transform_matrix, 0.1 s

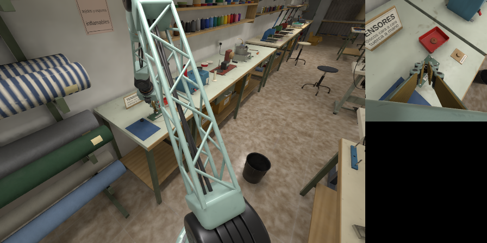R 801 -502 967, 28 -43 -86, -84 -54 0, 11. Camera 33 142 1607, 48 -61 -62, -79 -62 0
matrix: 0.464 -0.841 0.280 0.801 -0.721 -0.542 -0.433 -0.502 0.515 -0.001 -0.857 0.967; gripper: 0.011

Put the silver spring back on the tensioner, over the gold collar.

matrix: 0.463 -0.841 0.281 0.801 -0.721 -0.541 -0.432 -0.502 0.515 -0.003 -0.857 0.965; gripper: 0.009
